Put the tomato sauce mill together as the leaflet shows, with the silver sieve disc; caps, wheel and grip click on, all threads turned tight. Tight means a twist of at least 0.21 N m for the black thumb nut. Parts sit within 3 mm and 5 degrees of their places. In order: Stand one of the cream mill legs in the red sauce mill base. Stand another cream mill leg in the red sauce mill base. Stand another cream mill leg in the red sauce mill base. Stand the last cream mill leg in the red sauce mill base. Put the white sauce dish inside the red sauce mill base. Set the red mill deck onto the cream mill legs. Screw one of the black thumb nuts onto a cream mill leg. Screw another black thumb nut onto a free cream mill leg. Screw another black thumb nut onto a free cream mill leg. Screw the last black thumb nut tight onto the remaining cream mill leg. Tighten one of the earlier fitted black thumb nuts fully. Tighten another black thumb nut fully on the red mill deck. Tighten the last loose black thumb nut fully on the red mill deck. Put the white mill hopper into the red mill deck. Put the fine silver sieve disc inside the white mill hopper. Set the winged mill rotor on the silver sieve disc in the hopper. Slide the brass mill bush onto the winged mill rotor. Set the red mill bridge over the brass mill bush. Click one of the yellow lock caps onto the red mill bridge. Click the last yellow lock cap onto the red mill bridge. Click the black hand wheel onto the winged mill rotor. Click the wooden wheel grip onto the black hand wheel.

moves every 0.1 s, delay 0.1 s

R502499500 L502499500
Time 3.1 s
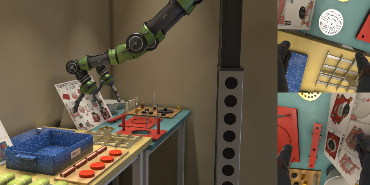C509 R450597790500600500401500514126t500425646i512574647m488574647e515512799 L435598713500600500599500486126t500575645i512426647m488426647e499511704

R505504500500501505500 L501502500501500505500
R510512501500502512500 L500506500502500512500
R514510501499503518500 L504507500502500517500
R516497501499503522500 L510503499502500518500
R514488502499499520500 L518497498502501517500
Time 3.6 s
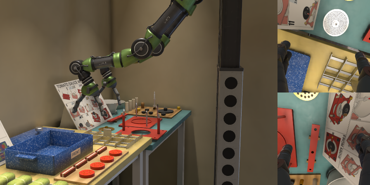C509 R453600790485599499403485517126t500425646i512574647m488574647e529524800 L435600713486599502598514486126t500575645i512426647m488426647e510521702

R511489502501494514500 L523492496503501517500t500499500i500501500m500501500
R506494502502489508500 L532490491502502516500t500491500i500509500m500509500
R504498501503487505500 L542489484501504516500t500488500i500512500m500512500
R503499501503486503500 L549486474499507515500t500489500i500511500m500511500
R504499501503486503500 L553481463496510513500t500489500i500511500m500511500
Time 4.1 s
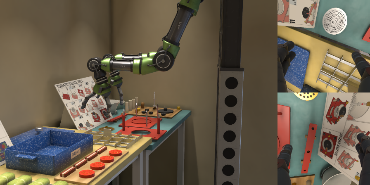C509 R455597790471596498404471504126t500425646i512574647m488574647e541530800 L448596708464593505592536483110t500564646i512437647m488437647e538535698

R504499502503486502500 L550475454493513511500t500489500i500511500m500511500
R503499502503486502500t500501500i500499500m500499500 L546472447490515508500t500489500i500511500m500511500
R502499502503486501500t500509500i500491500m500491500 L539470443488516505500t500489500i500511500m500511500
R502500502503486500500t500512500i500488500m500488500 L533469440485517502500t500489500i500511500m500511500
R501500502503486500500t500511500i500489500m500489500 L528469438484518499500t500489500i500511500m500511500
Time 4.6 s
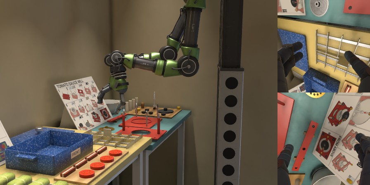C509 R456597791470595496406469484116t500433646i512566647m488566647e542531800 L465585688455589502581542460079t500548646i512453647m488453647e562539694

R502500502504486499500t500510499i500490499m500490499 L525469437483517495500t500489500i500511500m500511500
R502499502504486499500t500511500i500489500m500489500 L522469435483516492500t500489500i500512500m500512500
R502499502504486498500t500511500i500489500m500489500 L520469434484514489500t500488500i500512500m500512500
R501499502503486498500t500512500i500488500m500488500 L517471432486512487500t500488500i500512500m500512500
R501499502503486498500t500511500i500489500m500489500 L515472431488510485500t500487500i500512500m500512500
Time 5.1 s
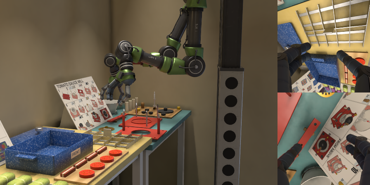C509 R456597792472596495410472466087t500447646i512552647m488552647e542531799 L474575665462592493573526437049t500533646i512468647m488468647e565539695

R501499502503487498500t500511500i500489500m500489500 L513475429491508484500t500494498i500505499m500505499
R500499502504487497500t500511500i500488500m500488500 L511477428495505483500t500483494i500513496m500513496
R500499502504487497500t500512500i500488500m500488500 L510481426499503483500t500496499i500503499m500503499
R500499502504487496500t500512500i500488500m500488500 L509485425502500483500t500488497i500510498m500510498
R501499502504485495500t500512500i500488500m500488500 L508492425506498484500t500505503i500497502m500497502
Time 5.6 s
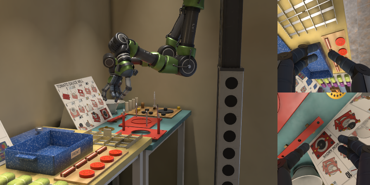C509 R456597792477597495418478447050t500466646i512533647m488533647e540530798 L479565633484598490570504429020t500517643i512481645m488481645e550537687

R501498503505482493500t500505499i500496499m500496499 L507500427509496485500t500496500i500503500m500503500
R501498503505480491500t500516495i500487497m500487497 L505511434509496488500t500507503i500496502m500496502
R500498504505479489500t500504499i500497499m500497499 L505522443506498492500
R499499504505480488500t500514496i500489498m500489498 L504533457503501496500i500497501m500497501
R499499504505481487500t500496502i500502501m500502501 L503542469501504498500t500503500
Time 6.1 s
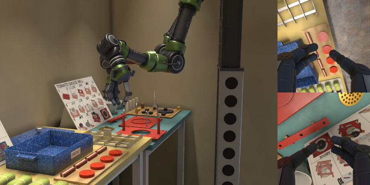C509 R456597793489599497431490428027t500479643i512522645m488522645e536528797 L482569609499600500573500432024t500521646i512480647m488480647e537532674

R500499504504480490500 L502544481500504500500
R500498504503478494500 L501539490499504500500
R501499504501477497500i500502501m500502501 L501528496
R501499504501476499500
R501499504500476500500
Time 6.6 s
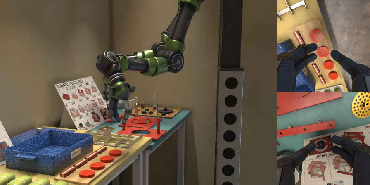C509 R456597794500600500455500411031t500475645i512524646m488524646e531525795 L482585603501600500570500428027t500523645i512479647m488479647e536531671

R501499504500475500500
R501499504500475501500
R501499504500475501500
R501499504500476501500
R500499504500476500500
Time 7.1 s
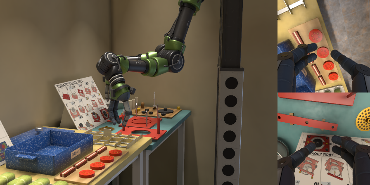C509 R456597796500600500491500400032t500475645i512524647m488524647e538529796 L482586602501600500570499428027t500523645i512479647m488479647e536531671

R500499504500476500500
R500499504500475500500
R501499504500475500500
R500499504500475501500
R501499504500476501500
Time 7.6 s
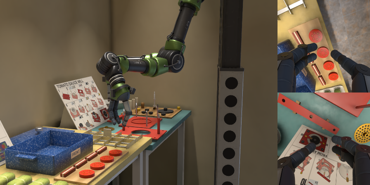C509 R455597797501600500525500403032t500475645i512524647m488524647e544531797 L482586602501600500570499428027t500523645i512479647m488479647e536531671

R500499504500476501500
R500499504500476500500
R500499504500476500500
R500499505500475500500
R500499505500475501500
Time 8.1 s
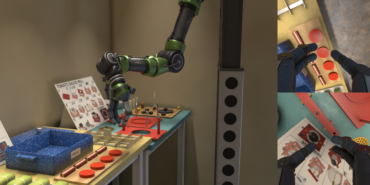C509 R455596798501600500553500415032t500475645i512524647m488524647e548533798 L482586602501600500570499428027t500523645i512479647m488479647e536531671

R500499505500475501500
R500499505500476501500
R499499505500476500500
R499499506500476500500
R499499505500480500500
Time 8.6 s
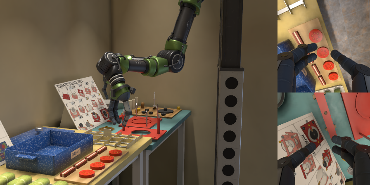C509 R454596800501600500581500441032t500475645i512524647m488524647e554535801 L482586602501600500570499428027t500523645i512479647m488479647e536531671

R500499504
hold
hold
hold
hold
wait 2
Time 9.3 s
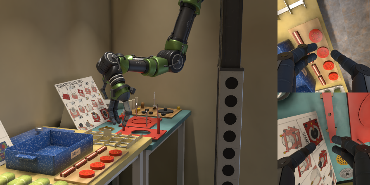C509 R454596801500600500587500450032t500475645i512524647m488524647e555535801 L482586602501600500570499428027t500523645i512479647m488479647e536531671

R503499501 L502498501
hold
hold
L502499501
R501500501
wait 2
B501500495
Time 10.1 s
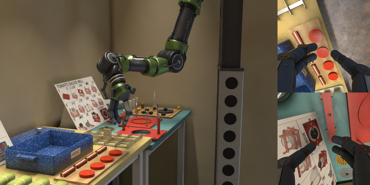C509 R454596801500600500586500450032t500475645i512524647m488524647e555535801 L482585603501600500570499428027t500523645i512479647m488479647e536531671

B503499483
B505497466
B508496451
L500498503500500500500 B510495439
B511495433
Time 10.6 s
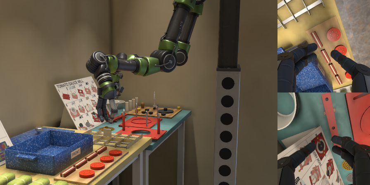C509 R459596817500600500580500440032t500475645i512524647m488524647e558535806 L465585617500600500561500421027t500523645i512479647m488479647e528531678

B511495431
B511495434
B510495441
B507496454
B505498469
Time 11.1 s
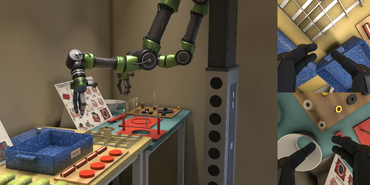C509 R474596851500600500564500423032t500475645i512524647m488524647e569535816 L433585654501600500541500409027t500523645i512479647m488479647e508531698

B502499486
hold
hold
hold
L501499501
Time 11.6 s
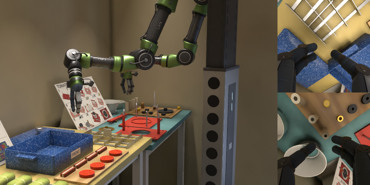C509 R478596855500600500561500421032t500475645i512524647m488524647e572535817 L429585661500600500537500407027t500523645i512479647m488479647e505531704

hold
hold
hold
hold
hold
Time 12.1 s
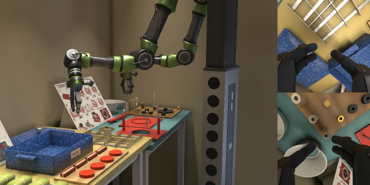C509 R478596855500600500561500421032t500475645i512524647m488524647e571535817 L429585661501600500537500407027t500523645i512479647m488479647e504531704

L502490500
L501481501
L501469501
L501463501
L502464500500500501500
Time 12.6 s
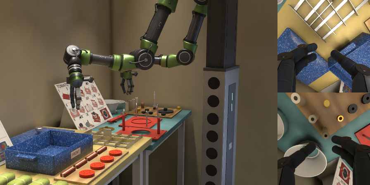C509 R478596855500600500561500421032t500475645i512524647m488524647e571535817 L429579661500600500537500407027t500523645i512479647m488479647e504531704

L502471500
L502481500
hold
hold
hold
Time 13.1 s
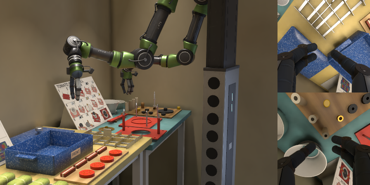C509 R478596855500600500561500421032t500475645i512524647m488524647e571535817 L429570661500600500537500407027t500523645i512479647m488479647e504531704

hold
R501509499
R500521497
R500537496
R500548497
R500553498
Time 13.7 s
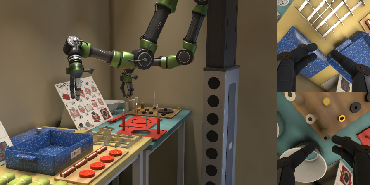C509 R477606854501600500561500421032t500475645i512524647m488524647e570535818 L429570661500600500537500407027t500523645i512479647m488479647e503531704

R501551500t500503500i500496500m500496500
R502542500t500502500i500498500m500498500
R502531500t500506499i500495499m500495499
R502518500t500501500i500499500m500499500
Rt500504499i500496499m500496499
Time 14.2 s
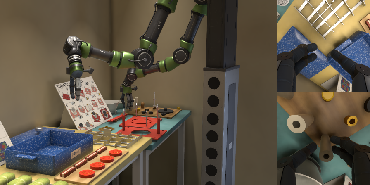C509 R477621854501600500561500421025t500479645i512521646m488521646e566534819 L429570661500600500537500407027t500523645i512479647m488479647e503531704

Rt500498500i500501500m500501500
Rt500502500i500498500m500498500
Rt500501501i500498501m500498501
Rt500503501i500496501m500496501
Rt500503500i500496500m500496500
Rt500504500i500494500m500494500
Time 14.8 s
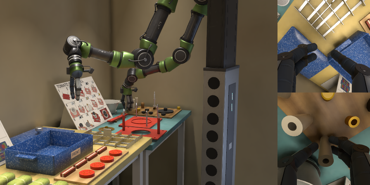C509 R477623854500600500561500421018t500482645i512517647m488517647e565533819 L429570661500600500537500407027t500523645i512479647m488479647e503531704

Rt500505500i500494500m500494500
Ri500499500
Rt500502499i500497499m500498499
Rt500505497i500494497m500495497
Rt500506497i500493497m500494497
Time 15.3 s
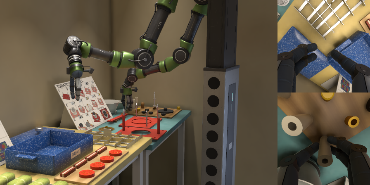C509 R477623854500600500561500421014t500484646i512515647m488514647e565533819 L429570661500600500537500407027t500523645i512479647m488479647e503531704

hold
Rt500507498i500494498m500494498
hold
hold
hold
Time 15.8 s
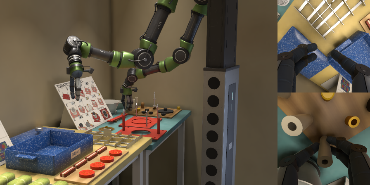C509 R477623854500600500561500421012t500485645i512514646m488513647e565533819 L429570661500600500537500407027t500523645i512479647m488479647e503531704

hold
R500499501
hold
hold
hold
R501492501
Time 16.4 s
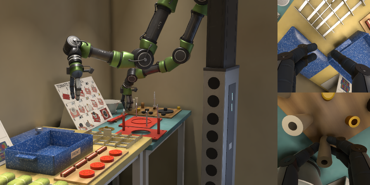C509 R477623854501600500561500421012t500485645i512514647m488514647e565533819 L429570661500600500537500407027t500523645i512479647m488479647e503531704

R501484501
R501476501
R501473499t500508497i500493497m500492497
R502474493t500507498i500494498m500493498
R502476484t500506498m500494498
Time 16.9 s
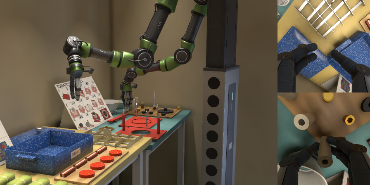C509 R477616854500600500561500421012t500485645i512514646m488513647e567534818 L429570661500600500537500407027t500523645i512479647m488479647e503531704

R501478470
R501478456
R500478444
R500477437
R501477433
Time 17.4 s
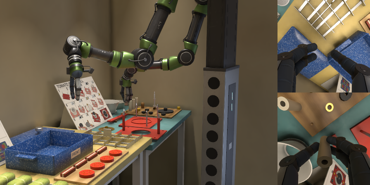C509 R477606837500600500561500421012t500485645i512514646m488513647e573536813 L429570661500600500537500407027t500523645i512479647m488479647e503531704

R500477431t500508497m500493497
R500478430t500509497i500493498m500492497
R501480430t500510496i500492497
R500480430
R501481430
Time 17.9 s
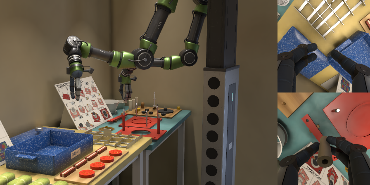C509 R477598811500600501561500421011t500485645i512514647m488513646e573536809 L429570661500600500537500407027t500523645i512479647m488479647e503531704

R500481429t500508497i500493498
R500483430t500509496i500492497
R501486433t500506498i500494498m500494498
R501488438
R501494450
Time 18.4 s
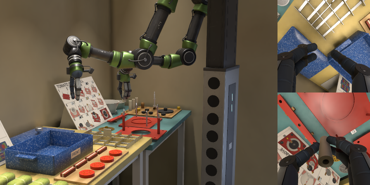C509 R477592784500600501561500421011t500485645i512514647m488513647e569534801 L429570661500600500537500407027t500523645i512479647m488479647e503531704

R501498462
R501501478
hold
hold
hold
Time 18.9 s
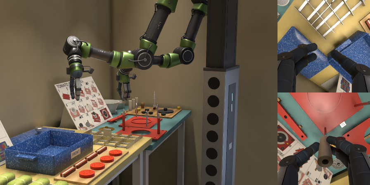C509 R477591771501600500561500421012t500485645i512514647m488513647e565532796 L429570661500600500537500407027t500523645i512479647m488479647e504531704

hold
R502509498499500501500
R502518497
R503523497498500501500
R502521498
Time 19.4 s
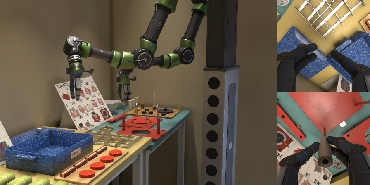C509 R477595770500600499561499421012t500485645i512514647m488513647e565532796 L429570661500600500537500407027t500523645i512479647m488479647e504531704

R502518499499500501500
R501515500
R502516501
R501517500
R502513500
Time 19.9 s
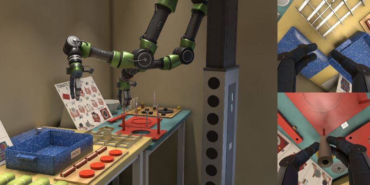C509 R477603770499600499561499421012t500485645i512514647m488513647e564532795 L429570661500600500537500407027t500523645i512479647m488479647e503531704

R501507500
hold
hold
hold
R501507500
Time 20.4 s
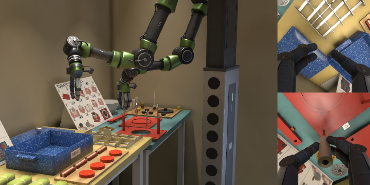C509 R477605770499600498561499421011t500485645i512514647m488513647e564532795 L429570661500600500537500407027t500523645i512479647m488479647e503531704

R501516500
R501526500
R501533500
R501534500
R501531500
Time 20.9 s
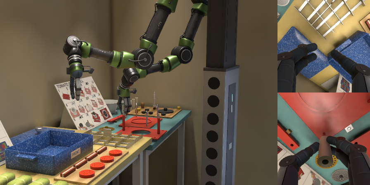C509 R477615770499600499561499421011t500485645i512514647m488513647e561531794 L429570661500600500537500407027t500523645i512479647m488479647e503531704

R501525500
R501518500t500506498i500495499m500495498
R501510500t500502499i500498499m500498499
Rt500499500i500501500m500501500
R501501500t500498500i500502500m500502500
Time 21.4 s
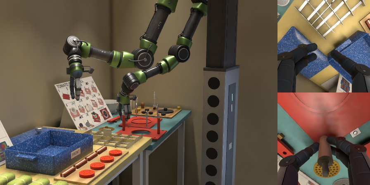C509 R477622770499600498561499421012t500484645i512514647m488514647e558529792 L429570661500600500537500407027t500523645i512479647m488479647e503531704

Rt500497500i500503500m500504500
Rt500496500i500504500m500505500
Rt500492500i500509500m500509500
Rt500494500i500507500
hold
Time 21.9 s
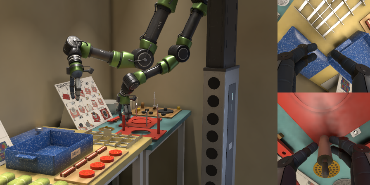C509 R477622770499600498561499421028t500477645i512522647m488522647e558529792 L429570661500600500537500407027t500523645i512479647m488479647e503531704

hold
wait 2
R501497500
R501488500
R502476501
R502461501
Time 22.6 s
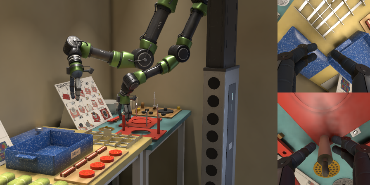C509 R476620770499600498561499421031t500476645i512524647m488524647e559530793 L429570661500600500537500407027t500523645i512479647m488479647e504531704

R502451501
R502451503
R502458508
R503469521
R504478536
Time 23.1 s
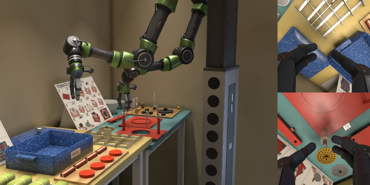C509 R477603771499600498561499421031t500476645i512524647m488524647e565533796 L429570661500600500537500407027t500523645i512479647m488479647e503531704

R505486553
R506492565
R506497572
R506501575
R506503576
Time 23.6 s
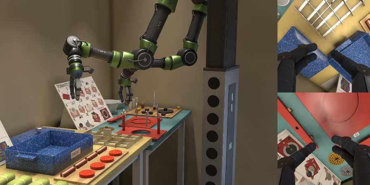C509 R478599794499600498561499421031t500476645i512524647m488524647e573536805 L429570661500600500537500407027t500523645i512479647m488479647e503531704

R506504576501500500500
R506505576
R506506576
R507508576
R507508576
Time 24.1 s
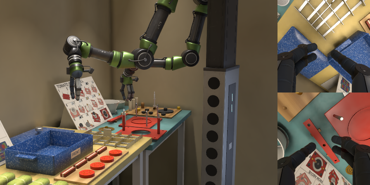C509 R479601824500600498561499421031t500476645i512524647m488524647e577537811 L429570661500600500537500407027t500523645i512479647m488479647e503531704

R507509576
R506508575
R506508572502500500500
R505507567
R505506555
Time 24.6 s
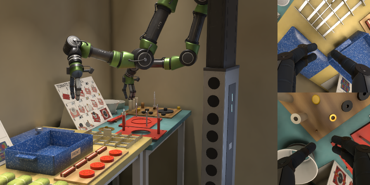C509 R481605854500600499561499421031t500476645i512524647m488524647e574536817 L429570661500600500537500407027t500523645i512479647m488479647e503531704

R504505542
R503503525
R502501513
hold
hold
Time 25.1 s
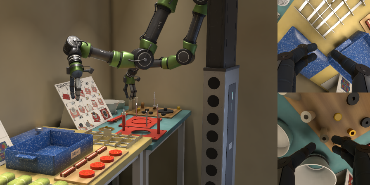C509 R482606868500600500561500421031t500476645i512524647m488524647e571535821 L429570661500600500537500407027t500523645i512479647m488479647e503531704

R501499500
hold
hold
R503510500
R504521501500499500500
R504533501
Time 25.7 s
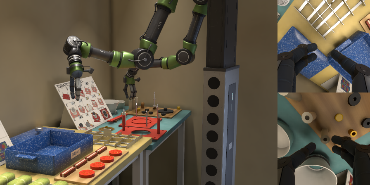C509 R482608868500600500561500421031t500476645i512524647m488524647e571535821 L429570661500600500537500407027t500523645i512479647m488479647e503531704

R502539501t500503501i500496500m500496500
R501537500t500502499i500497499m500497499
R501530500t500502500i500497500m500497500
R501518500t500503499i500497499m500498499
Rt500507499i500495499m500495499
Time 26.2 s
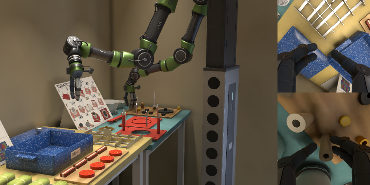C509 R482622868500600500562500422026t500478645i512521647m488521646e567534823 L429570661500600500537500407027t500523645i512479647m488479647e503531704

Rt500501500i500499500m500499500
R502500500t500503499i500496499m500496499
Rt500502501i500497501m500497501
hold
Rt500502501i500497501m500497501
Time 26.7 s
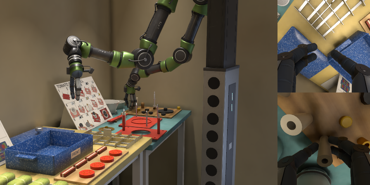C509 R482623868500600500562500422017t500483645i512517647m488517646e567534823 L429570661500600500537500407027t500523645i512479647m488479647e503531704

Rt500504500i500501500m500496500
Rt500499500m500495500
Rm500495500
Rt500502499i500496499m500499499
Rt500507498i500493498m500497498
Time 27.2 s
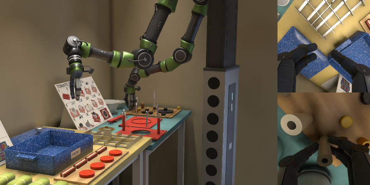C509 R482623868500600500562500422015t500483645i512517647m488512647e567534823 L429570661500600500537500407027t500523645i512479647m488479647e503531704

hold
Ri500495499m500497499
Ri500494498m500496498
Rt500506498m500495498
Ri500493498
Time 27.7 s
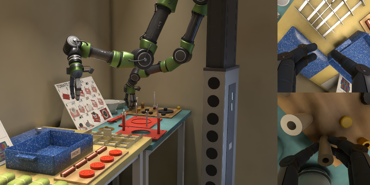C509 R482623868500600500562500422012t500485645i512516647m488512646e567534823 L429570661500600500537500407027t500523645i512479647m488479647e503531704

Rm500496499
hold
hold
R501493500
R501485500
